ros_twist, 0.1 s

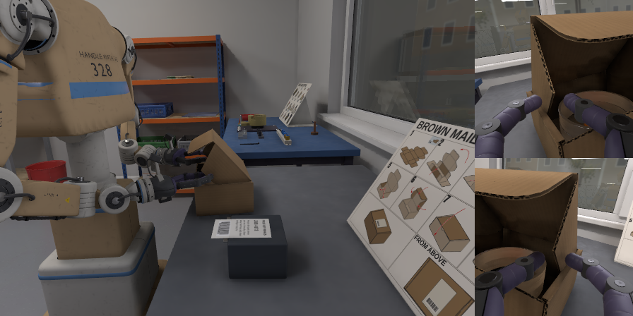R 328 -49 113, 88 48 4, 47 -88 11, 22, tips 0 -18 146, 0 20 146. L 315 155 114, 94 -34 4, -33 -94 -11, 24, tips 0 19 146, 0 -21 146. Base. Camera 398 -804 364, 3 97 -26, 100 -3 -3

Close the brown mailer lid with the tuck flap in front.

right_twist: {linear: {x: -0.126, y: -0.040, z: 0.060}, angular: {x: 0.00, y: 0.00, z: 0.00}}
right_gripper: {position: 0.060}
right_thumb: {thumb_x: 0.000, thumb_y: -0.120, thumb_z: 0.000}
right_index: {index_x: 0.000, index_y: 0.126, index_z: -0.008}
left_twist: {linear: {x: -0.117, y: 0.019, z: 0.059}, angular: {x: 0.00, y: 0.00, z: 0.00}}
left_gripper: {position: 0.055}
left_thumb: {thumb_x: 0.000, thumb_y: 0.061, thumb_z: 0.000}
left_index: {index_x: 0.000, index_y: -0.070, index_z: 0.002}
cmd_vel: {linear: {x: 0.000, y: 0.000}, angular: {z: 0.00}}
